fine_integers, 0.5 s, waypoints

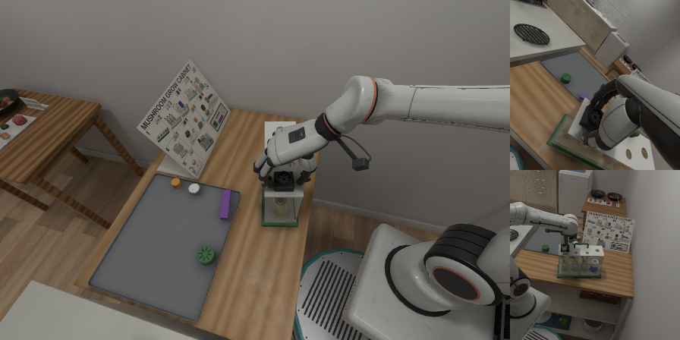R 476 -7 240, 1 1 -100, 85 53 2, 69, tips 21 21 177, 34 111 178, 9 112 178, -14 58 92, -31 57 83. Base. Camera 341 312 791, 34 -46 -82, -83 -55 -4
47605,-730,24028,15238,27410,308,6887,2124,2126,17680,3351,11108,17787,926,11178,17826,-1380,5777,9156,-3089,5660,8317,0,0,0

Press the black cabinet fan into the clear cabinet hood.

47715,-897,27428,15239,27411,314,3943,2132,3715,17687,3352,9503,17792,924,9383,17830,-1381,5679,9399,-3029,5654,8385,7,-3,-7
